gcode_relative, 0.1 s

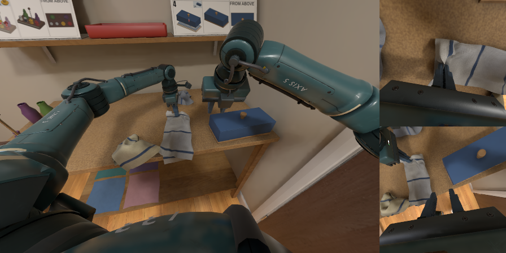R 466 58 245, 40 15 -90, 34 -94 -1, 31. L 602 269 90, 3 -14 -99, -95 -32 2, 3. Base. Head 19 41. Camera 109 27 476, 71 24 -66, 32 -95 0

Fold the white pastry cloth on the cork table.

T2 G91 G1 X1.7 Y0.2 Z-6.2 A-0.5 B0.5 C-0.1 S3.7
